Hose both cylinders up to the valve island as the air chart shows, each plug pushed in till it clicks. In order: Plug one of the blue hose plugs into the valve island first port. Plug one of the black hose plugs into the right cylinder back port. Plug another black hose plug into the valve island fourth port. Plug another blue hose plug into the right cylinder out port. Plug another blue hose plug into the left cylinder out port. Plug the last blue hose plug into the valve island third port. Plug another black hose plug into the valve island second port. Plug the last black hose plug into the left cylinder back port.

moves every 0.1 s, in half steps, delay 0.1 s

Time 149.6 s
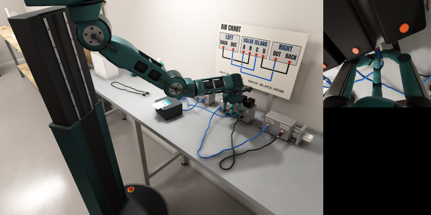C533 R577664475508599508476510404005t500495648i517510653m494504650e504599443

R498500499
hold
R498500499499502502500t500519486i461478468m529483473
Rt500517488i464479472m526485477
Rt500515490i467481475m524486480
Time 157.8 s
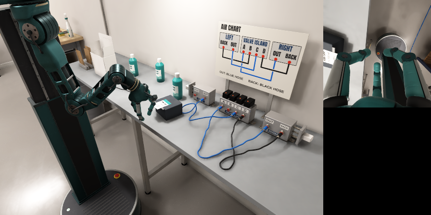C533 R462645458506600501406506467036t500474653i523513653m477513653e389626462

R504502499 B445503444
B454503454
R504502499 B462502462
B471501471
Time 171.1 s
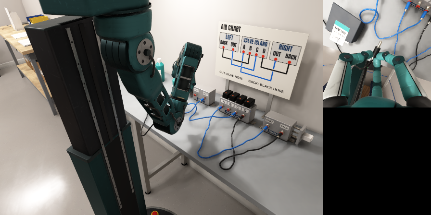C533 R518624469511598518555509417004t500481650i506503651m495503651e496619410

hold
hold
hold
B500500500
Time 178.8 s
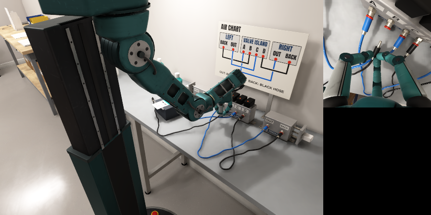C533 R565662473509599508562501422004t500482650i506503651m496503650e518607414

R514502513t500525485i466480467m531482470
Rt500520489i472484475m526485478
Rt500519490i473484477m524486479
hold
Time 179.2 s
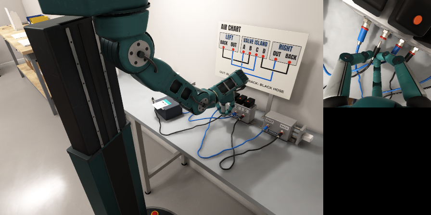C533 R568663476510599508562500422004t500481650i506503652m495503650e521604417

hold
R499502503500506500500
R502502506500512500500
R505502507
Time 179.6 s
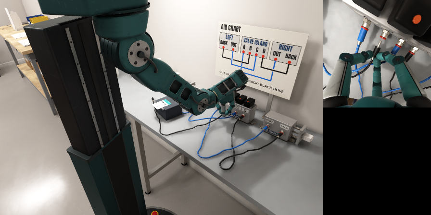C533 R568663476511599508560500420004t500481650i506503652m495503650e520604417

R506500505
R507500507
R507500507
R505500504
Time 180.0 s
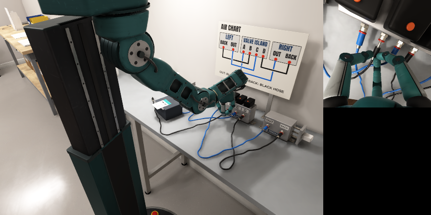C533 R569663478511599508558500418004t500481650i506503652m495503650e522602418

R502498503
Rt500522487i469482472m528484475
Rt500525485i467481468m531482471
R502500503t500528483i464479463m533481466
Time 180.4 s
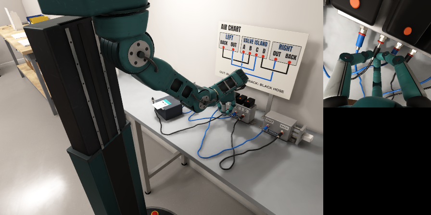C533 R570663478511599508558500418004t500481650i506503652m495503650e522602418

R506500505
R511498509502500499500
R517496515t500525485i466481467m531482470
R522496519502502496500t500521488i470483473m528484476
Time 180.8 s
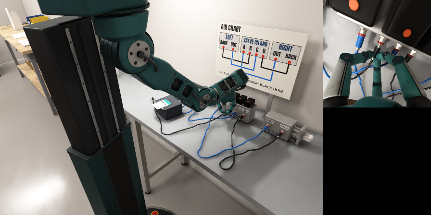C533 R570663478510599508558500419004t500482650i505503651m495503650e523601419

R520498518502502496500t500517491i474485479m524486481
R522496519t500514494i479488484m519489486
R524494520504500495500t500513494i479488485m519489486
R526494521t500514493i478487484m520488485
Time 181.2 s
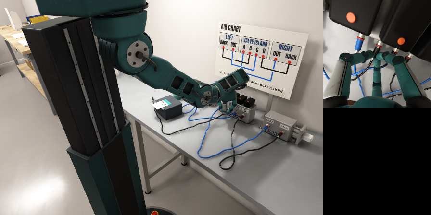C533 R571663479511599508558500418005t500481651i505503652m495503651e525598421

Rt500511495i481489486m519489487
R506506505502502499500t500507497i483490487m518490488
R499508498500502500500t500508497i482489487m519489487
R491510494498500501500t500508496i481489485m520489486
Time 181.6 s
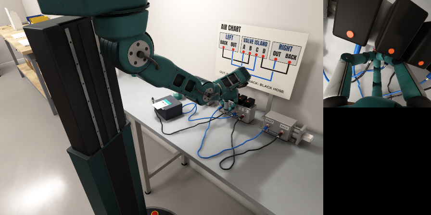C533 R574662481513599509558500418002t500485649i505503651m494504651e526597421

R485512489497500502500t500506497i483490488m517490488
R481512484496500505500t500502499i488493492m512493492
R483512485t500500501i491495495m509495495
Rt500497502i494497497m506497497
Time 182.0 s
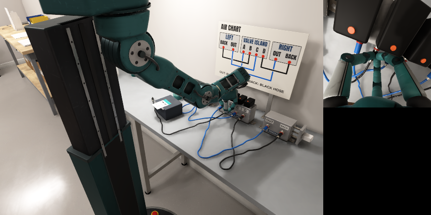C533 R573662481512599509558500418002t500485649i505503652m494503651e524599420

R490510492
Rt500499501i492495496m507496497
Ri492496496
R499504498498500501500
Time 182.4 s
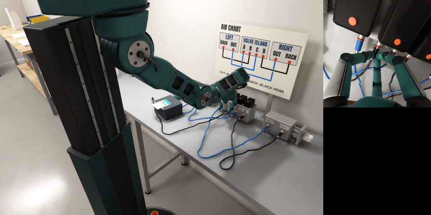C533 R572662480511599509558501418004t500483650i506503653m494504652e524600420

R500500500500500500500
Rt500499501i497498497m502499497
R500502500t500497502i506503499m494503499
Rt500496502i512507500m489506500
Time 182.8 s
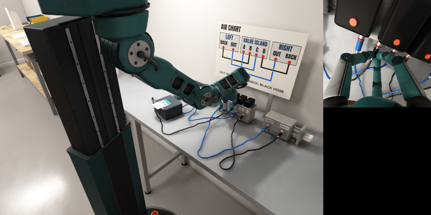C533 R572662480511599509558501418004t500483650i506503653m493504652e524600420

Rt500496502i512507500m489506501
Rt500497501
Rt500498501
Rt500499500
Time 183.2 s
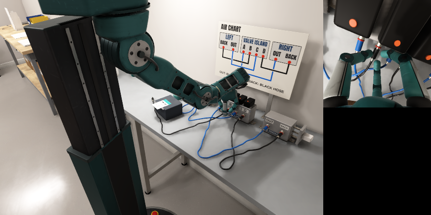C533 R572662480511599509558501418025t500479653i518510652m483510652e524600420

hold
R499504498497496502500
R496506498496492505500t500503500i498499500m502499500
R496504498496494505500t500505500i496498500m504497500
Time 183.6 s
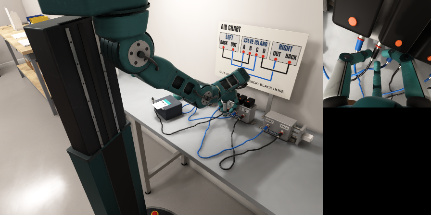C533 R572663480510599507559500419026t500478652i518511652m482511652e524599420

R499500498498498501500t500505500
Rt500499500i496498500m505497500
Ri496498500m505497500
Rt500499499i496498500m505497500
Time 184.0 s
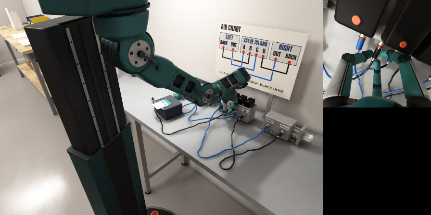C533 R571663480509599507561500421018t500480653i515508652m486508653e525598421

Ri496498500m505497500
Ri496498500m505497500
Ri496498500m501499499
Ri496498500m500500499
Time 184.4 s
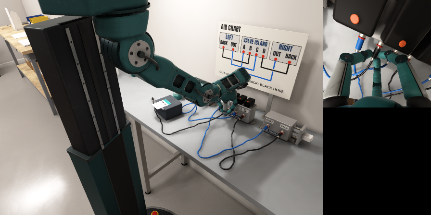C533 R571663479509599507561500420013t500479652i510506653m491505653e525598421

Ri499499500m503498499
Rt500513494i485491490m518490489
Rt500525486i472484476m531482475
Rt500533479i465480464m537478463
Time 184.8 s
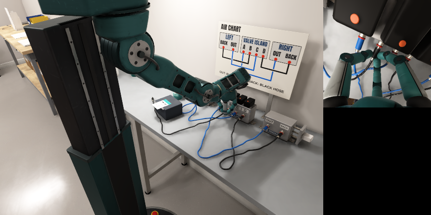C533 R571663479509599507561500420007t500480652i507504651m493504652e525598421

Ri468481468m536479464
Ri469482470m535479465
hold
Rm535479465
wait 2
R502500503
R505502507
R511500512502500499500t500530481i468482468m536479464
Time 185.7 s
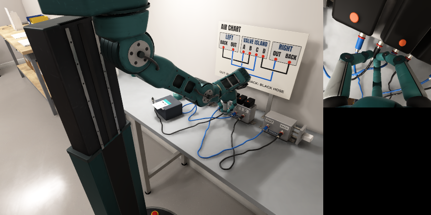C533 R571663479509599506560500420005t500481651i505503650m494503651e525598421

R517496517503500498500
R525492522504500495500
R531490527505502494500
R529492528
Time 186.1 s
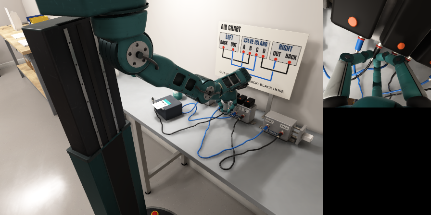C533 R572663480508599507561500420004t500481651i505503649m494503651e527595422

R523492526
R521494524
R523496523
R525498522
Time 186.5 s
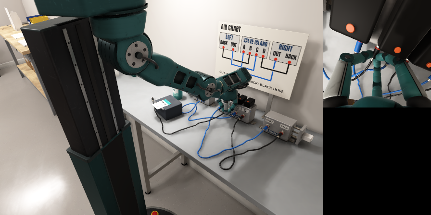C533 R573663480509599507560500420004t500481651i504503649m494504652e528593423

R525496519
R525494519
R525492519
R525488522
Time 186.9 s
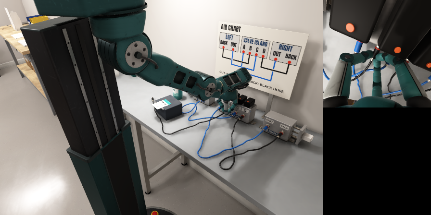C533 R573663480509599507560500420004t500481651i504502649m494504652e529593423

R523488523
R523490523
R522494521
R513496515502500496500
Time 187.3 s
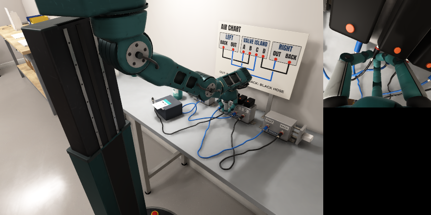C533 R573663480508599507560500420004t500481651i504502649m494504652e528593423

R506498508501500497500
R499500503500500500500
R494500499
R494500499500500500500
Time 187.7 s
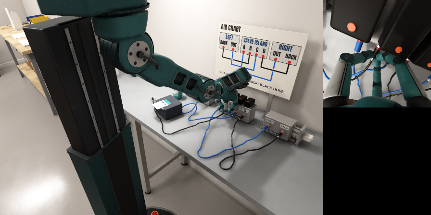C533 R572663480509599507561500421004t500481651i505503650m494503651e527595422

hold
hold
Rt500517492i482490486m521488485
Rt500499500i499500500m501500500
Ri501500500m499500500
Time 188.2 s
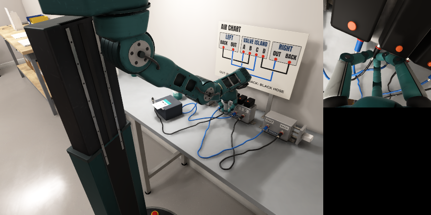C533 R572663480509599507561500420005t500481651i505503650m494504652e526596422

Rt500499500i501501500m499501500
Rt500499499i501501499m499501499
Rt500498499i501501499m498501499
Rt500497499i502501499m498501499
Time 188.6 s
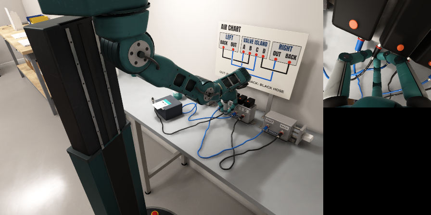C533 R572663480509599507561500420010t500478651i508504650m492505652e526596422

Rt500498500m498501500
Rt500501500
Rt500503500
Rt500504500
R500498500t500504500i500500501
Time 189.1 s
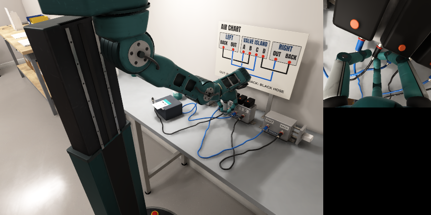C533 R572663480509599507561500421013t500478651i509505649m490506652e526596422

R495488496t500497501i512507502m491505500
R488470489t500494501i516509502m488507500
R479456480i514508502m489506501
R472448473i506503501m493504501
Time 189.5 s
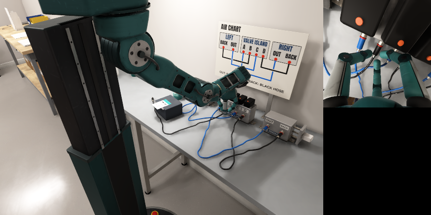C533 R570659479509599507561500421029t500475652i520512651m482510651e523601419

R474458477
R486478487
hold
hold
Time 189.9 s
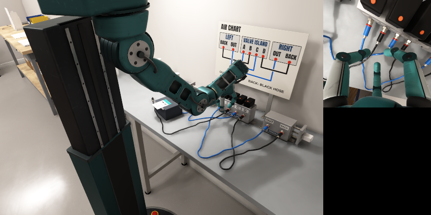C533 R566652475509599507561500421036t500474652i523513652m478513652e520604417

hold
hold
R489486512501502502500
R478474528501504502500
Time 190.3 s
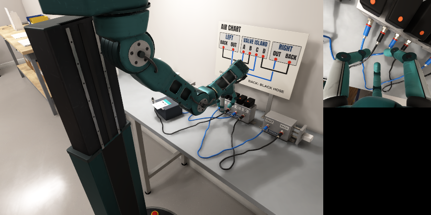C533 R566652475509599507561500420036t500474652i523513652m478513652e520604417

R468466539501506502500
R466464543502506503500
R472468536502506503500
R479476526501504502500
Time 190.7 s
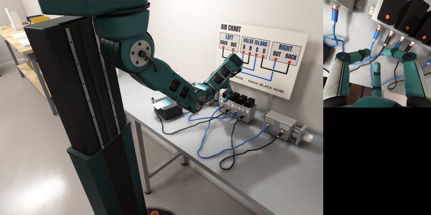C533 R560646482507599507558502418036t500473652i523513652m478513652e518603420

R489488512
hold
hold
hold
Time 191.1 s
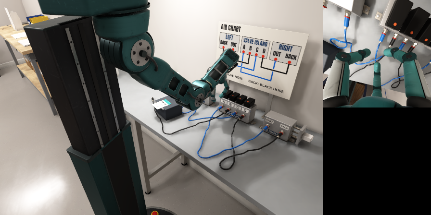C533 R558643486507599508556503417036t500473652i523513652m478513652e518603422

B496500504
B484500515
B468499531
R490498507 B455498545
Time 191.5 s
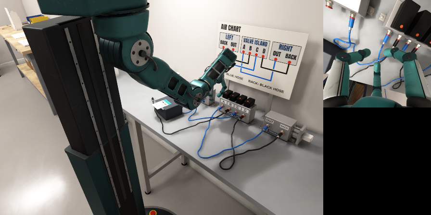C533 R553643490506599508558503419036t500473652i523513652m478513652e515603425

B448498552
R488498507 B448498550
B456498543
B469499530
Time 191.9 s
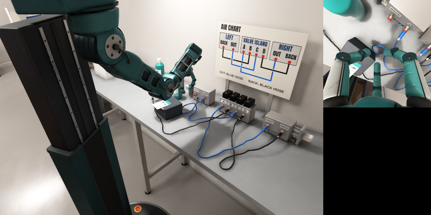C533 R516643513506599508569502428036t500473652i523513652m478513652e492603441

B486500512
R514502492
R513502495
hold
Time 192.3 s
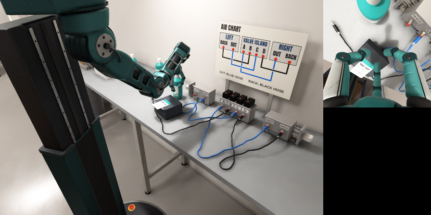C533 R508643517505599509572502431036t500473652i523513652m478513652e482603447

hold
hold
hold
hold
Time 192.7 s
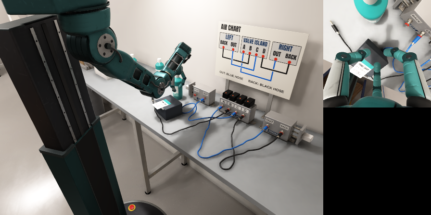C533 R508643517505599509572503431036t500473652i523513652m478513652e482603447

hold
hold
hold
R475502513501502502500
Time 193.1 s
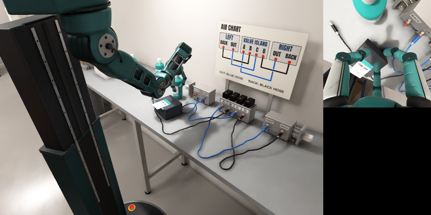C533 R509643517505599509572503431036t500473652i523513652m478513652e482603447

R450508525502506504500
R425518538502510504500
R409528547502512506500
R402542552504514505500
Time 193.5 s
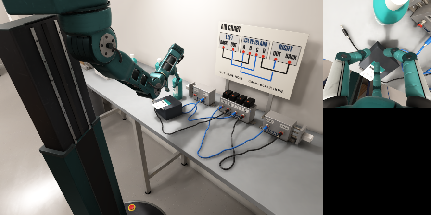C533 R495646524502599510567506426036t500473652i523513652m478513652e475604449

R404554549504514505500
R412562543504512505500
R427562537504510505500
R445552530504508505500
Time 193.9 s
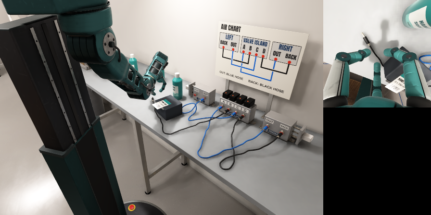C533 R478657533500599511561509421036t500473652i523513652m478513652e468606450

R463536520503506503500
R480518510
hold
hold
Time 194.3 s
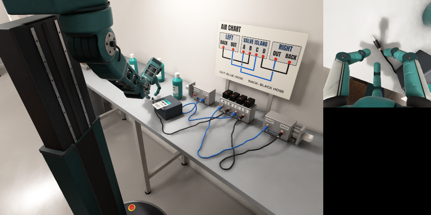C533 R471663537499599513558511419036t500473652i523513652m478513652e464606452

hold
R503522507
R504542514500498500500
R501548513
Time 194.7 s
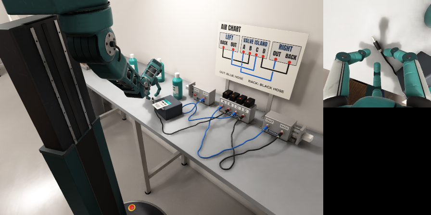C533 R471668538499599513558511420036t500473652i523513652m478513652e465604454

R499542509t500502500i499499500m502499500
R500530504t500504500i497498500m504498500
R498514501
R499508498t500504500i497498500m503498500
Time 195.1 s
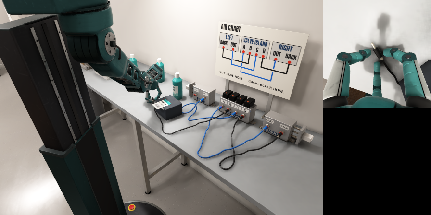C533 R471673540499599513559511420031t500476652i522512652m480511652e465601457

Rt500504501i497498501m503498501
Rt500504500i497498500
R501508502t500504500i496498500m502499501
Rt500505500i495497500m502499501
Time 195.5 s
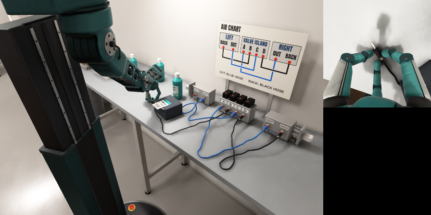C533 R471674540499599513559511420022t500481652i518510652m485509651e465601457

Rt500505500m502499501
Rt500505500i496498500m502499501
R499508498t500499500i501500500m502499501
Rm503498501
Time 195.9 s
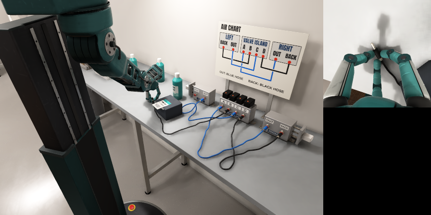C533 R472674540499599513559511420015t500485653i515509653m487507652e465600457

Rt500508496i491495495m506496496
Rt500521489i475486485m520488486
Rt500531481i463479471m531482472
Rt500529480i462478467m532482470
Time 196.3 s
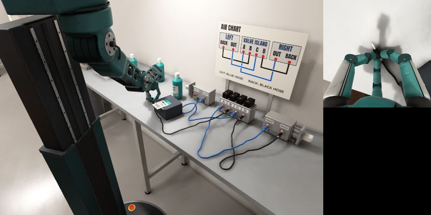C533 R472674540499599513559511420005t500492649i515509652m493504649e465601457

Rt500525482m530483472
hold
hold
R496482495
R490458491499504503500
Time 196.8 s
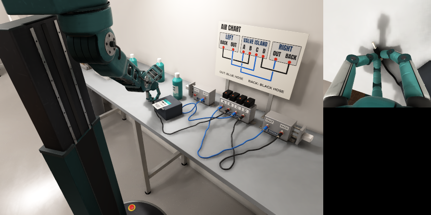C533 R471674540499599513559511420004t500493649i515509652m494503648e465602456

R473446477500512500500
R452452457500524500500
R429464439500534500500
R417472431500540500500
